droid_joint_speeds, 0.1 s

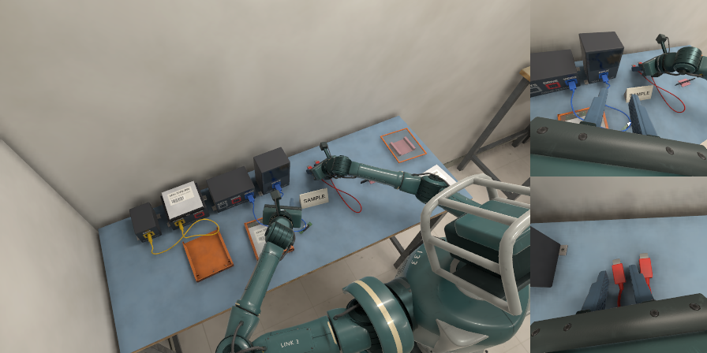R joints 61 2 -67 55 -149 57 40, 667 17 18, 61 16 -78, 24 -97 -1, 33. L joints 54 81 -51 130 -113 44 25, 473 239 223, 71 -42 -57, -51 -86 0, 34. Torso joints 417. Base. Camera -18 480 1196, 52 -19 -83, -40 -92 -4

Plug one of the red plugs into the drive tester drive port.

[0.00, 0.01, 0.00, 0.00, 0.02, -0.02, -0.03, 1.00, 0.00, 0.00, 0.00, 0.00, 0.00, 0.00, 0.00, 0.69, 0.000, 0.000, 0.000, 0.00]
